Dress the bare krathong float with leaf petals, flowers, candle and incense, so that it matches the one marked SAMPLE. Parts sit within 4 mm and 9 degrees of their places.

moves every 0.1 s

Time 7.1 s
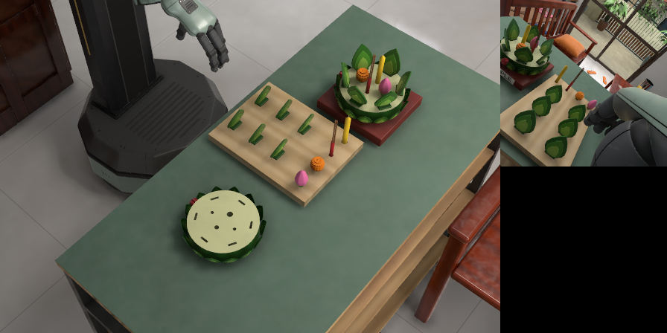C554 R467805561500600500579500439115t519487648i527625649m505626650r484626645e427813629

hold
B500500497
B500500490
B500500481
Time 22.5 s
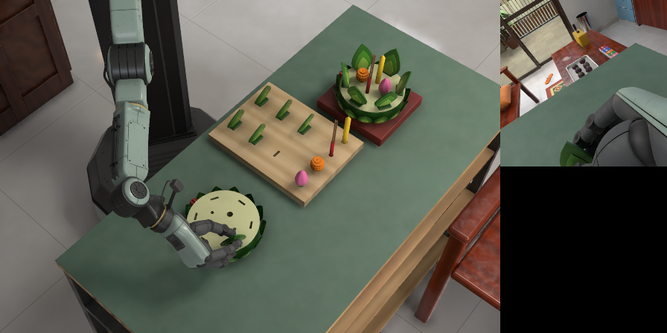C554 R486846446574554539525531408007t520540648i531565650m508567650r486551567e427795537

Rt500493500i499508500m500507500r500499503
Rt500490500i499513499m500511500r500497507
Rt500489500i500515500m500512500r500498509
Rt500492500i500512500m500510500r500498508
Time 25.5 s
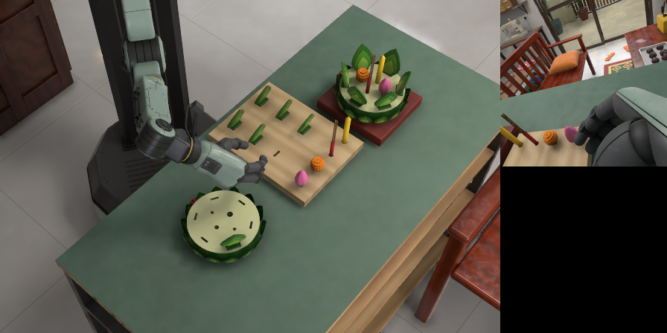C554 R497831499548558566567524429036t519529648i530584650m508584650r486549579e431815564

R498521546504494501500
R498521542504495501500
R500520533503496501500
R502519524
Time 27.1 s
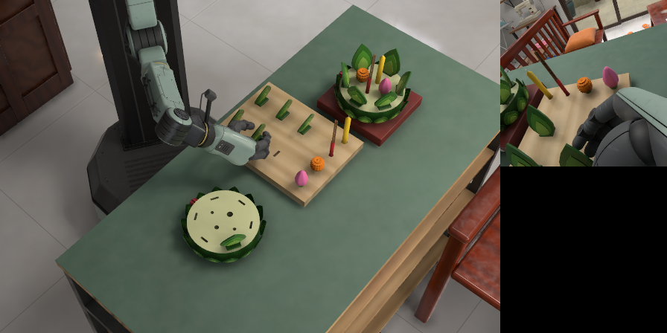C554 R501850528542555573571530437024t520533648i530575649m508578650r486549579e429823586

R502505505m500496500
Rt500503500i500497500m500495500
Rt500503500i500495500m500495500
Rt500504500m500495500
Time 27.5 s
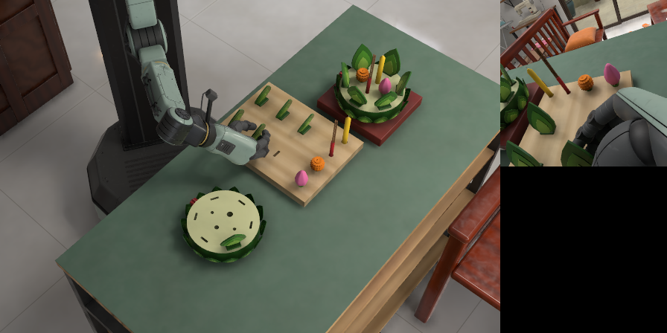C554 R502851529542555573571530437015t520537648i530570650m508572650r486549579e428824587

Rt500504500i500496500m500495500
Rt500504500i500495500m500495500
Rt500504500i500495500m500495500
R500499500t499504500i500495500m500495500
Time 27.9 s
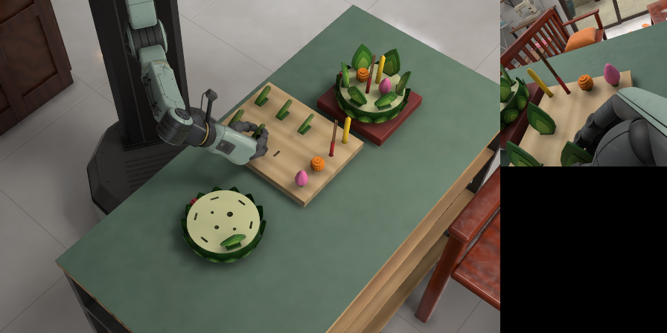C554 R502851529542555573571530437006t520540649i531565650m508567650r486549579e428824587

R500495500t499499500i500499500m500498500
R500490500t500507498i499497498m500498498r500500499
R500486500t502514495i499494497m499495496r500500497
R500483500t503520494i498492497m499492496r500500496
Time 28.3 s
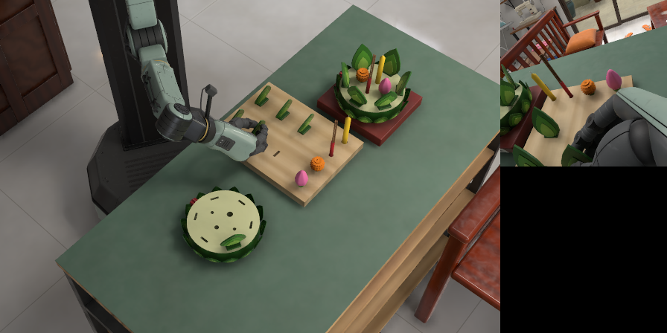C554 R502846529542555572571529436003t519542648i531564649m508565649r486549577e429824587

R500485500
R500488500i498491497r500500497
R500494500i498490496r500500497
Rr500500497
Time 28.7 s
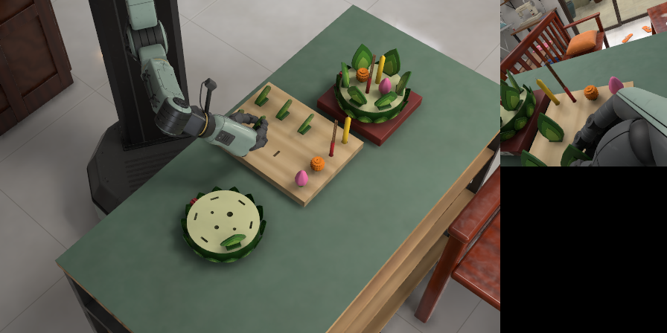C554 R502842529542555572571529436002t520543648i530564650m508565649r486549573e429823586

R500500500r500501497
hold
R500499500t502516494r500501497
R499497498500501500500
R498494495500503500500r500501497
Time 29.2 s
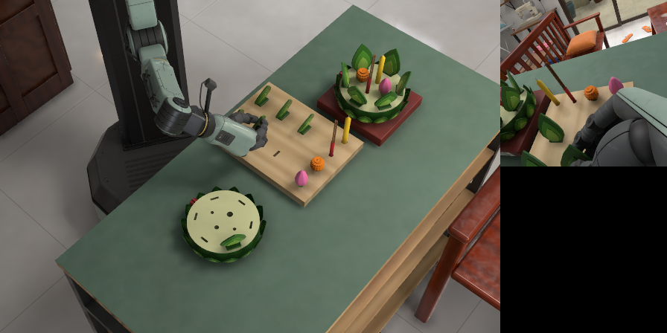C554 R501842529542555572571529436002t520543648i530564650m508565649r486550570e429823586

R495492490500507501500
R492491484500511501500
R489492479500514501500
R488494477500516502500
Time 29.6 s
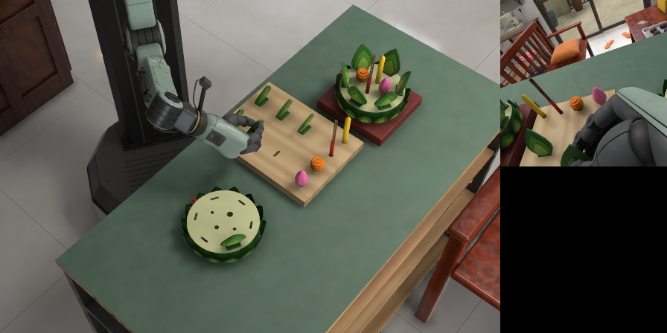C554 R499838522552555565560530426002t520543648i530564650m508565649r486551568e428824586

R487496475499518502500
R487496474499519501500
R487496474499519501500
R486497474499518502500
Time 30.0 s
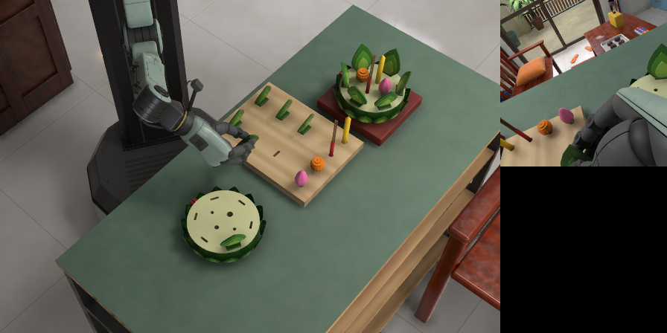C554 R493836510567557548536531412002t520543648i530564650m508565649r486551568e426824589

R486497472500518502500
R486497471500519501500
R486498471499519501500
R485498471499518501500
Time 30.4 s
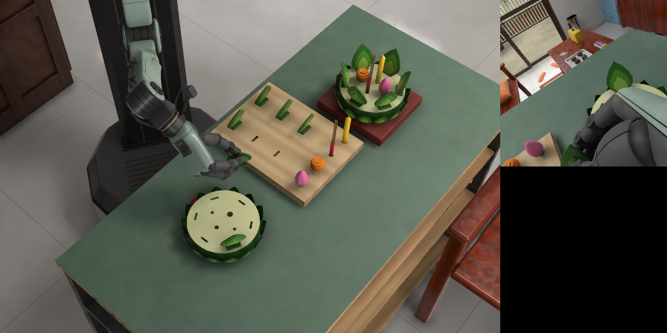C554 R487835496576559527510531405002t520543648i530564650m508565649r486551568e425824590

R484497470499518501500
R484498469499519501500
R484499469499519500500
R484499469499519500500
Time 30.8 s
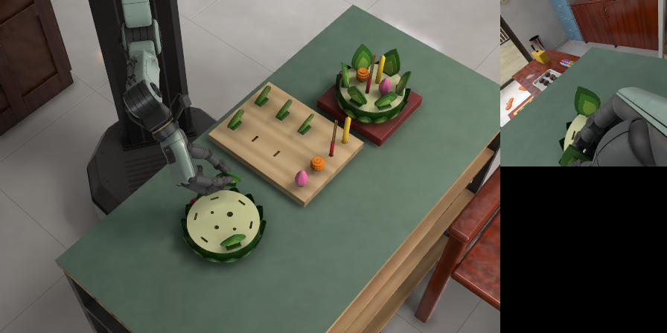C554 R480834481581559505484530406002t520543648i530564650m508565649r486551568e425824589

R484500468499519500500
R484500467499519501500
R483501467500519501500
R483501467499519500500
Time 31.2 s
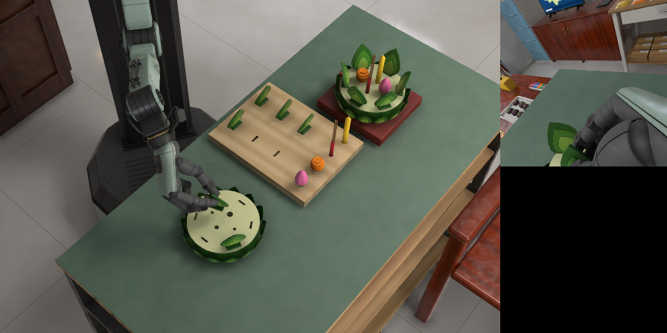C554 R473834466579559482458530414002t520543648i530564650m508565649r486551568e426823585

R484503468499518500500
R487504471499516500500
R490507478499512500500
R494509486499508500500
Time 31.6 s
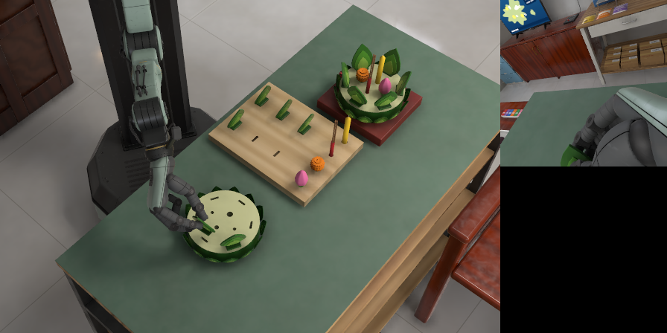C554 R466836453573558464440529426002t520543648i530564650m508565649r486551568e427822580

R497509493
R499508498
hold
hold
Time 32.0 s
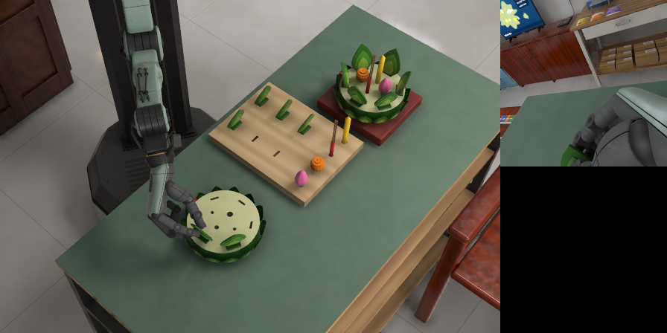C554 R465839451572558461438529427002t520543648i530564650m508565649r486551568e427822580

hold
R500500502500501501500
R499500503500502502500
hold
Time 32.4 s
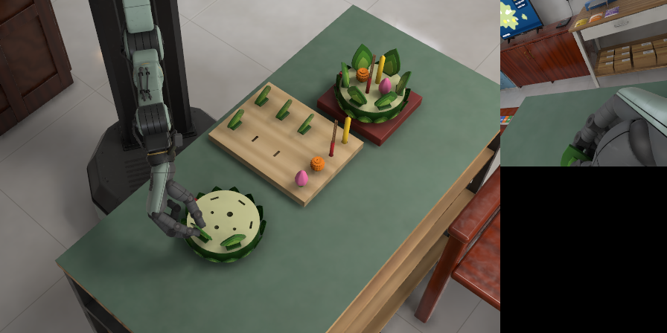C554 R465839452570559460436528428002t520543648i530564650m508565649r486551568e427822581

R500500500
R500502500
R500503500
R500504500t501516495r500501500
